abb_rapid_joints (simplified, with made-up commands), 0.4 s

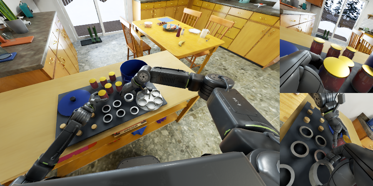R joints 73 29 -86 95 89 -52 -25, 484 17 97, 1 0 -100, 8 100 0, 50, tips 13 8 104, 20 69 105, 5 70 105, -8 36 47, -18 35 43. L joints 1 38 -22 116 0 -39 109, 532 184 71, 55 -67 -50, -77 -63 0, 48, tips 12 -9 105, 19 -69 105, 5 -70 105, -8 -36 47, -18 -35 43. Torso joints 720. Base. Camera 128 -9 584, 61 -8 -79, -12 -99 0
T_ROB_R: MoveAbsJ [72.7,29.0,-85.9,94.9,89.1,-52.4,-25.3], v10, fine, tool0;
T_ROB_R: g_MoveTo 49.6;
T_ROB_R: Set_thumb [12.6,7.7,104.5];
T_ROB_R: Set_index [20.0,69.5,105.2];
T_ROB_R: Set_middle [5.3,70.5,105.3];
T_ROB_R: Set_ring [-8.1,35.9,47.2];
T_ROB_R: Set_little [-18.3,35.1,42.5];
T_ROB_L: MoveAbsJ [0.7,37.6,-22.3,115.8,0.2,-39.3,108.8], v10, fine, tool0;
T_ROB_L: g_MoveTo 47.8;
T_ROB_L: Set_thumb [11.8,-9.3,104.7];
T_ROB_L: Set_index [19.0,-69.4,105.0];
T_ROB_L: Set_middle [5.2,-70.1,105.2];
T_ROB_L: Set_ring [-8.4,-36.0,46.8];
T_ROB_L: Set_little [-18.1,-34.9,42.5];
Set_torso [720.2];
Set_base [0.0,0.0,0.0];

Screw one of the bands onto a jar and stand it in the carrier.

T_ROB_R: MoveAbsJ [75.5,26.5,-82.4,90.6,103.8,-64.4,-49.0], v80, fine, tool0;
T_ROB_R: g_MoveTo 34.6;
T_ROB_R: Set_thumb [13.6,29.7,101.5];
T_ROB_R: Set_index [19.0,59.5,104.2];
T_ROB_R: Set_middle [5.2,59.5,103.3];
T_ROB_R: Set_ring [-8.1,35.1,47.7];
T_ROB_R: Set_little [-17.8,34.5,43.1];
T_ROB_L: MoveAbsJ [12.4,49.4,-38.2,115.4,20.8,-26.9,97.9], v200, fine, tool0;
T_ROB_L: g_MoveTo 32.6;
T_ROB_L: Set_thumb [14.8,-30.3,100.7];
T_ROB_L: Set_index [19.0,-60.4,104.0];
T_ROB_L: Set_middle [5.2,-60.1,103.2];
T_ROB_L: Set_ring [-8.7,-35.8,46.9];
T_ROB_L: Set_little [-17.8,-35.0,42.5];
Set_base [0.0,-0.1,0.0];
